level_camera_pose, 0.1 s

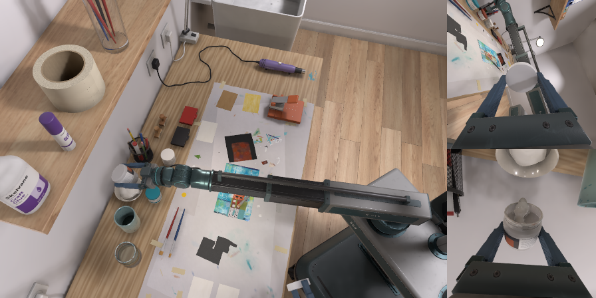R -359 1098 492, -96 26 13, -14 -1 -99, 66. L 230 1036 111, -26 0 97, 25 -97 7, 65. Camera 1252, 1 88 48, 100 -1 0
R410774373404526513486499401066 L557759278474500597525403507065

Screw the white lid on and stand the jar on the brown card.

R409772374403521514486499401056 L557759278474500597525403506056
